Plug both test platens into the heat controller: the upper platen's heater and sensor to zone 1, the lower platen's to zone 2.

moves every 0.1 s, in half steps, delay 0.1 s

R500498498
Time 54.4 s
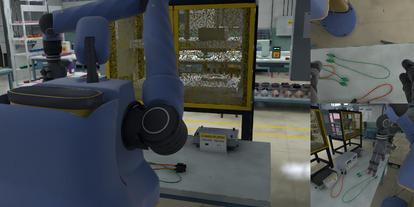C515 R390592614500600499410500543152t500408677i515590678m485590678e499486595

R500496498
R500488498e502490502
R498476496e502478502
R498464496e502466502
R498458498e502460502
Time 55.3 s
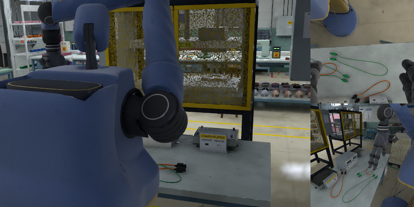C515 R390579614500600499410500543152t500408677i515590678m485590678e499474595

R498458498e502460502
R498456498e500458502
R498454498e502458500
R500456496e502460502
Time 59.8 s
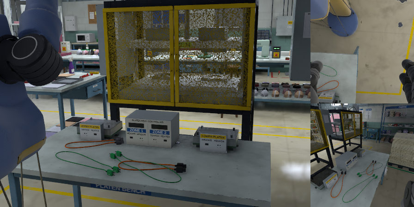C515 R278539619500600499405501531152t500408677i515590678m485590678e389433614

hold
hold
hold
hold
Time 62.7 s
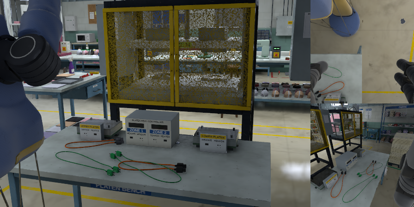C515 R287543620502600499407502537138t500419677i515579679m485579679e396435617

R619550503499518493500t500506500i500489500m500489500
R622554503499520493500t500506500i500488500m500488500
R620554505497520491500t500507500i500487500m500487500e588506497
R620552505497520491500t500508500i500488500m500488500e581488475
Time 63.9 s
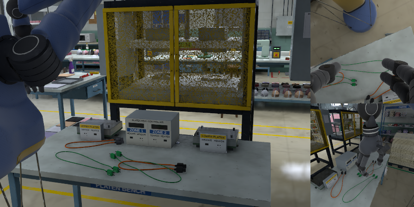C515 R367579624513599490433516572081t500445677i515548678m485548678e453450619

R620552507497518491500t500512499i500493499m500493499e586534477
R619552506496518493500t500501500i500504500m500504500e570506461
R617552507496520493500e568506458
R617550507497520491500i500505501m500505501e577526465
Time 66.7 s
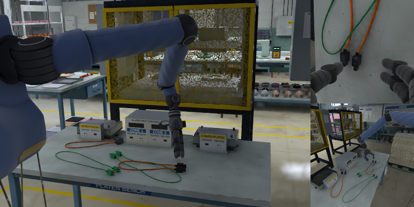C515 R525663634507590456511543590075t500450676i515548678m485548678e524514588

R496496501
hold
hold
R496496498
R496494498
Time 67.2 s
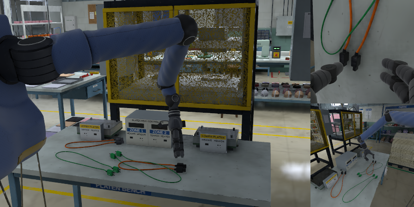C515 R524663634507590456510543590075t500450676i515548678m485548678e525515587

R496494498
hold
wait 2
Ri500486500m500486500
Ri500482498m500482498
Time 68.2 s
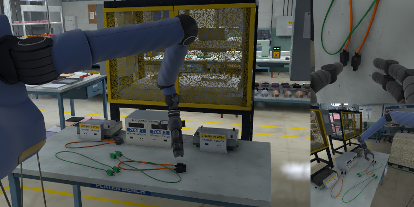C515 R524663634507590457510543590058t500450676i515530676m485530676e525515587

Ri500483493m500483493
Ri500484492m500484492
Ri500484491m500484491
Ri500486492m500486492
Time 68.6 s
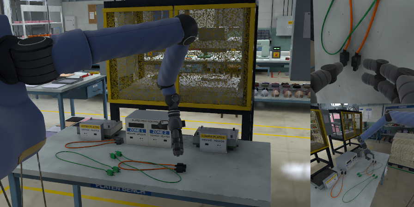C515 R524663634507590457510543590034t500450676i515507668m485507668e525515587

Ri500487493m500487493
Ri500490495m500490495
hold
hold
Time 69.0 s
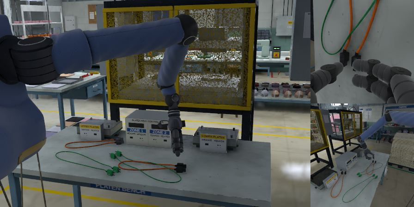C515 R524663634507590457510543590019t500450676i515492660m485492660e525515587

hold
R497496497
hold
hold
hold
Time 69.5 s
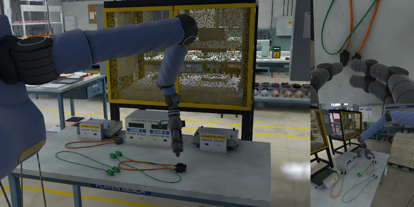C515 R524663634507590457510543590015t500450676i515488658m485488658e525515587

R497514491
R498534483499500499500
R499544479
R498544483
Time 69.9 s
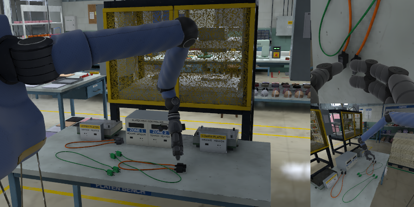C515 R524668632508589456511543590015t500450676i515488658m485488658e525517587

R497538489501502499500e503542503
R499528496e504544499
R499514499e506534494
hold
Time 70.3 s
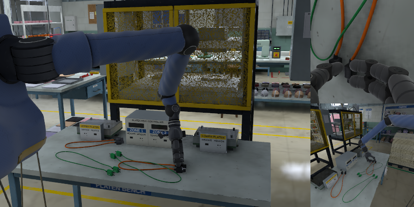C515 R524675630508589456512543589015t500450676i515488658m485488658e526524587

hold
hold
hold
R499502499
R499506499
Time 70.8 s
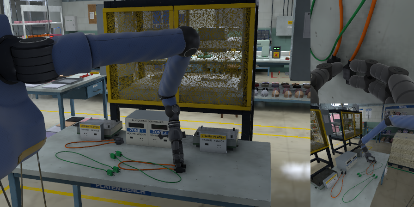C515 R524676630508590456512543590015t500450676i515488658m485488658e526526586

R497508497
R496508498
R496510498
R497494497i500502502
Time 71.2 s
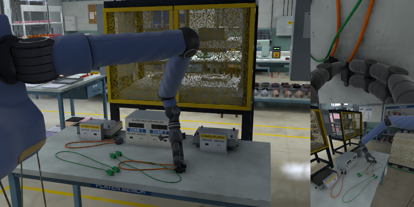C515 R524678630508590456512543590014t500450676i515486657m485488658e526527587

Ri500506504
Ri500506505
Ri500501501
hold
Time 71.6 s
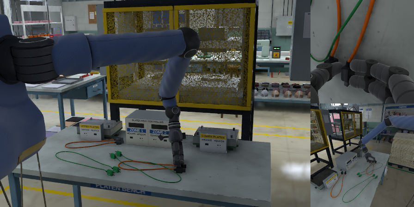C515 R524677630508590456512543590016t500450676i515488658m485488658e527527586

Ri500499499
R494498500
R493498498499500501500i500499498
R492498497
hold
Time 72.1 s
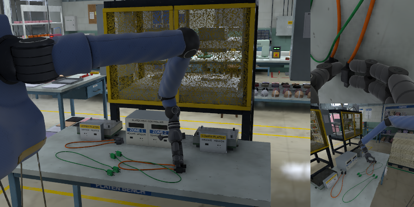C515 R523678630507589456511543589015t500450676i515487657m485488658e526527587

Ri500501501
Ri500502502
Ri500503504
Ri500503504
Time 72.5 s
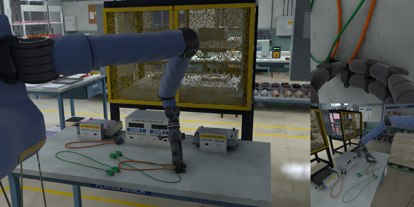C515 R523678630507589456511543589015t500450676i515487657m485488658e526527587

Rt500496499i500504505
Rt500505499i500503503
Rt500506499i500502501
Rt500507499i500502500
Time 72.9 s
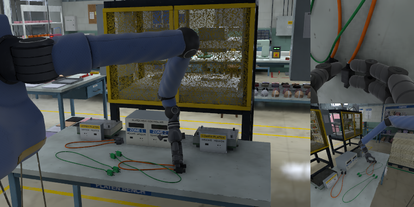C515 R523677630507589456511543589015t500451676i515488659m485488658e526527587

Rt500505498i500502498
Rt500503498i500502497
hold
Rt500503498i500500499
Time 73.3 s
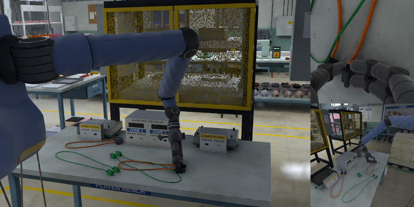C515 R523678630507589456511543589012t500454674i515489656m485488658e526527587

Rt500504498i500499502m500498499
Ri500498503
hold
Ri500500501m500499499
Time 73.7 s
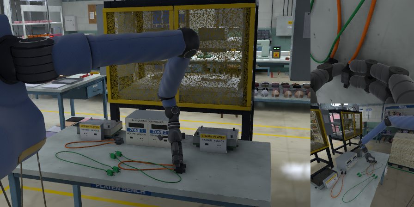C515 R523678630507589456511543589012t500454673i515488657m485489658e526527587

hold
Rm500498499
Rt500507498m500497499
Rt500513498i500501501m500496499
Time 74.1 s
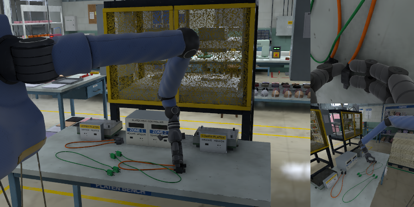C515 R523678630507589456511543589012t500454673i515487657m485489658e526527587

Rm500496498
Rm500495497
Rm500493495
Rm500492494
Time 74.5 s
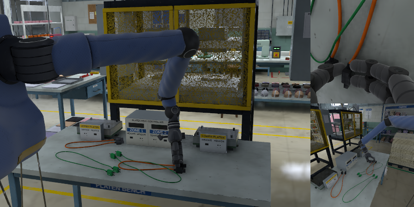C515 R523677630507589456511544589011t500455673i515488658m485489659e526527587

Rm500491492
hold
hold
hold
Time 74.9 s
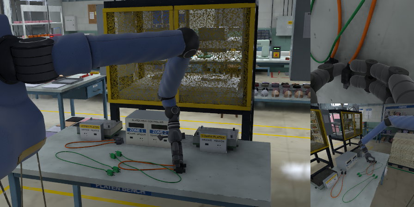C515 R523678630507589456511544589011t500455673i515488658m485489659e526527587

R499478499m500498499
R499456499m500497498
R497432500m500496497
R494420500503498500500m500491493e506454480
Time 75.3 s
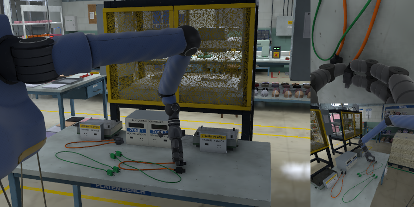C515 R523674630507589456511543589010t500458673i515488658m485492661e527525585

R487418507513488499500i500499499m500487490
R481426515527476499500i500498498m500487488
R477448519535468502500
R475472523542464504500
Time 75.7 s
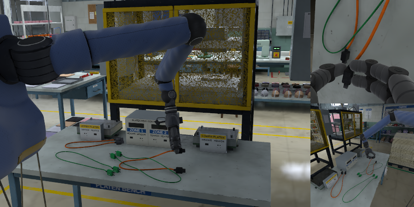C515 R521657633512594469500531595009t500458673i515487657m485491659e531514574

R474486528545460507500
R474490528546460511500e539514375
R474490528546460514500
R474492525546460517500
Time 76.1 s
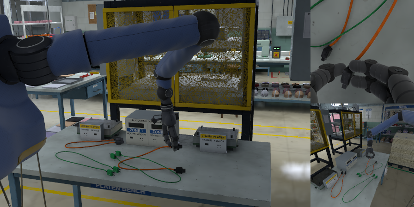C515 R516655639510599503472500596009t500457673i515487656m485490658e539513552

R475492526546460520500e528564355
R480494525543462522500e519572369
R481492526542460524500
R481494529542460527500
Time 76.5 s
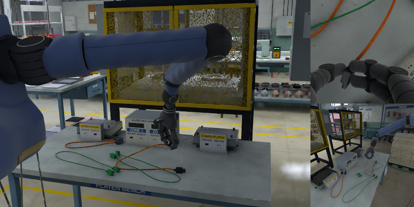C515 R511653646492594533449468580009t500457673i515487656m485490658e544523526

R479494531542460529500
R481494529540460534500
R482492531537458536500
R482494531536458538500
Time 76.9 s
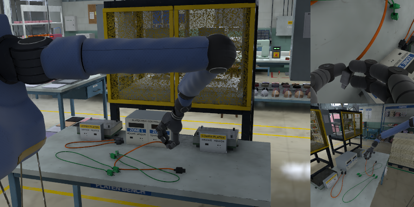C515 R506652653461578550440438551009t500457673i515487656m485490657e545530513

R481496532533460538500
R481498532530460540500
R482500533524462540500
R483504535522464537500
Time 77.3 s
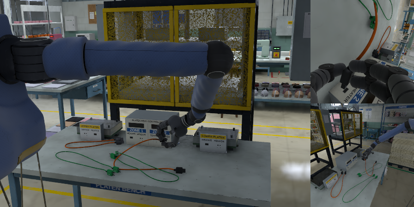C515 R501651660429552547450415519009t500456673i515487656m485489657e545536522

R490516542516470532500
R497528549512478524500
R504536548507488516500
R507536540
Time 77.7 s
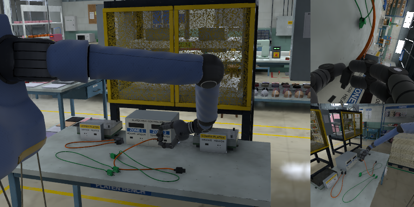C515 R500653668413533537465406503009t500456673i515487656m485489657e542548542

R505524526
hold
hold
hold
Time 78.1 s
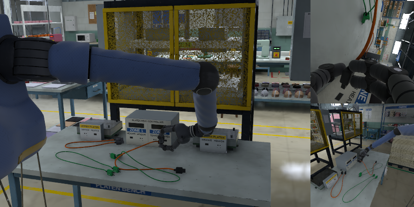C515 R501659674411530536468405501009t500456673i515487656m485489657e539556550

hold
hold
hold
R497500500506498497500
R497502500511496495500
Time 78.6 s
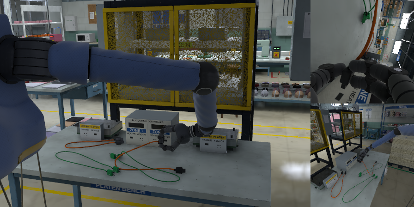C515 R501659674412530536468405501009t500456673i515487656m485489657e539556550

R497504497516496493500
R497504497516498493500
R497506497516498493500
R497504500513498493500
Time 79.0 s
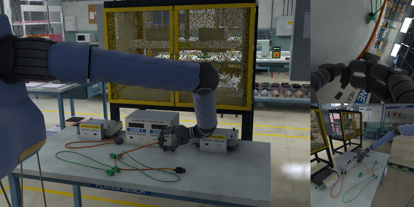C515 R501661674412530537464407490009t500456673i515487656m485489657e539556550

R497500500507498496500
hold
hold
hold
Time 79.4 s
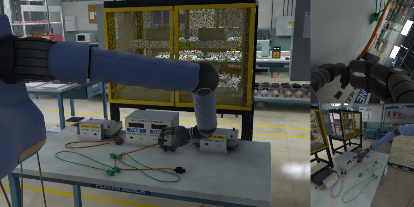C515 R501662674412530537462409485009t500456673i515487656m485489657e539557550

R499496499
R503498500
R507498502
R508498503
R507498504
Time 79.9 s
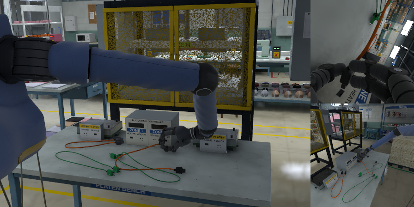C515 R502662675412530537462409485009t500456673i515487656m485489657e539557551

R506498503
R506496503
R504496504
R503496509
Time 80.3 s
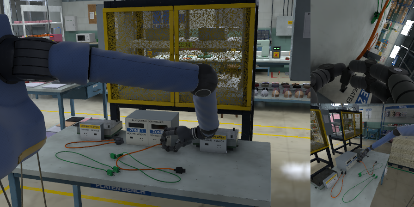C515 R504662676412530537462409485009t500456673i515487656m485489657e538558552

R501496510
R500496511
R501496510
R501496510
